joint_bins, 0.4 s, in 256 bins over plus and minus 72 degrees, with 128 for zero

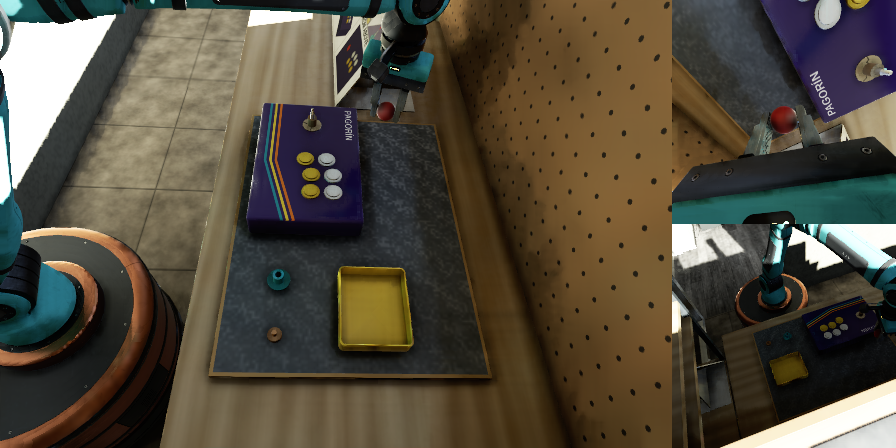R joints 3 21 77 0 83 -55, 865 -39 126, -1 0 -100, -79 61 1, 33. Camera 539 -540 600, 25 50 -83, 93 -35 8

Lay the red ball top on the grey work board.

129 132 134 128 119 190 54
